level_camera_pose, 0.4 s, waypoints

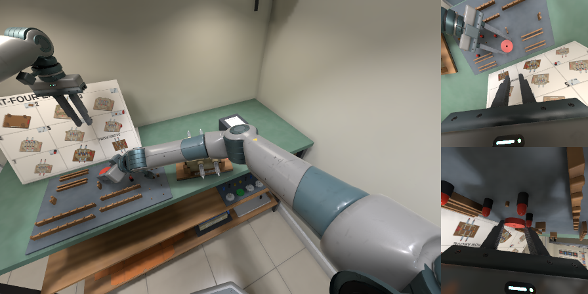R -472 550 435, -80 54 24, -28 0 -96, 55. L -519 364 524, 0 100 0, -97 0 -23, 24. Base. Head -13 43. Camera 577, 0 69 73, 100 0 0
R382638359420554524472500404055 L370591381500600500403500477024 B500500500 E500500

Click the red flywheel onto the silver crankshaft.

R383632359419554524471498404045
